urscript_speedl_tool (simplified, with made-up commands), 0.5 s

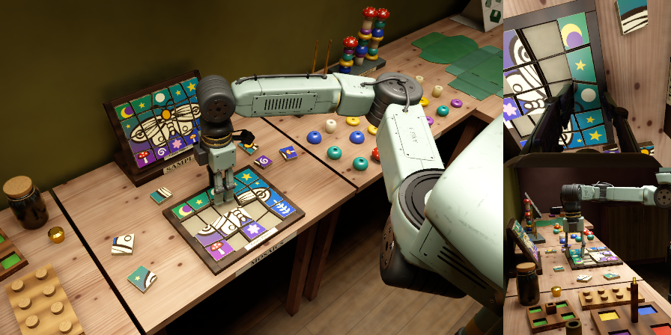R -53 695 663, 0 100 0, -46 0 89, 47. Base. Camera 1418, 2 69 73, 100 -3 0

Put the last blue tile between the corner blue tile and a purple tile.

speedl(in_tool([-0.090, 0.024, -0.031, 0.00, 0.00, -0.54]), a=5)
rq_move(148)
set_base([0.000, 0.000, 0.000])
